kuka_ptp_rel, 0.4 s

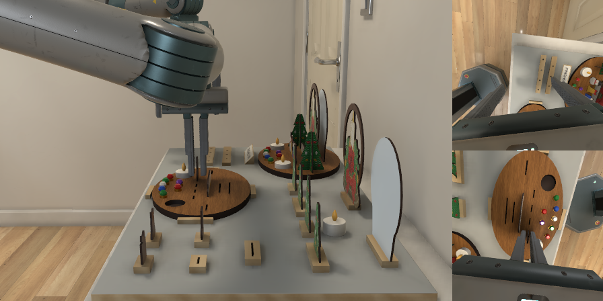R joints 69 26 -79 99 -108 95 5, 593 -91 51, 0 0 -100, -91 42 0, 13. L joints 83 27 -85 91 -96 92 -37, 650 122 134, 0 0 -100, 98 -17 0, 128. Torso joints 714. Camera 247 -1041 343, 39 89 -24, 92 -40 -2

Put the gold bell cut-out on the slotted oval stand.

R: PTP_REL {A1 0.34, A2 -0.04, A3 0.20, A4 0.17, A5 0.35, A6 0.36, A7 0.17}
L: PTP_REL {A1 -0.02, A2 0.01, A3 -0.01, A4 0.06, A5 -0.03, A6 -0.02, A7 0.04}
